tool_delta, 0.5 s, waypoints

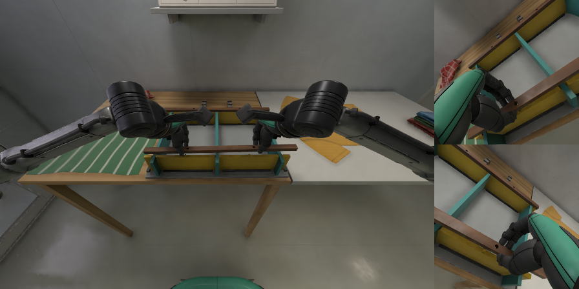R 125 302 297, -5 100 5, 1 -5 100, 12, tips 15 32 124, 23 60 125, 6 60 125, -10 43 56, -22 42 51. L -101 305 296, 4 100 3, -1 3 -100, 12, tips 14 -29 125, 22 -57 126, 5 -56 125, -10 -43 56, -22 -42 51. Base. Head 0 31. Camera 1200, 0 71 71, 100 0 0

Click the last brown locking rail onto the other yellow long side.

R502501503501500500488t502524491i498489496m499486493r500500500l500500500 L497500503499500500488t500472490i499513495m500513493r500500500l500500500 E500500
